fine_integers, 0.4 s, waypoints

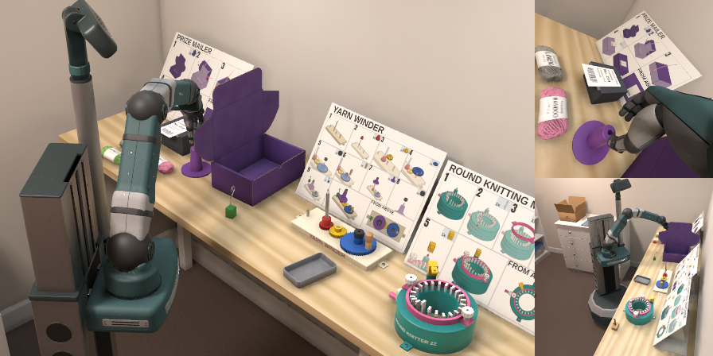R 133 647 123, 0 0 -100, 14 99 0, 43, tips 15 18 125, 21 76 125, 4 76 125. Base. Camera 466 -1539 1313, -4 85 -52, 100 5 0
13261,64705,12340,-2191,-31307,13,4275,1482,1813,12456,2097,7563,12532,369,7613,12538,0,0,0

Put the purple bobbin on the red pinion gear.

13402,64627,7673,-2060,-31403,2,4287,1488,1780,12413,2094,7560,12535,367,7609,12534,-10,1,3
